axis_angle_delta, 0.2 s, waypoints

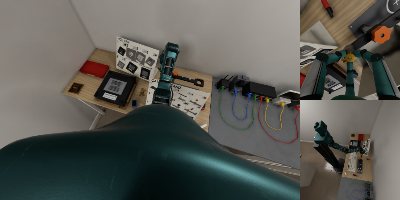R 642 -10 1073, 0 0 -100, -97 -23 0, 26, tips 0 -21 152, 18 11 152, -18 11 152. Base. Camera 89 10 1691, 40 7 -91, 17 -99 0

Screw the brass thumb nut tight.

position: 0.0 -0.1 0.0; rotation: -0.01 0.03 1.00 18.0; gripper: 2.8; thumb: 0.0 -0.1 0.0; index: 0.1 0.1 0.0; middle: -0.1 0.1 0.0
base: 0.0 0.0 0.0
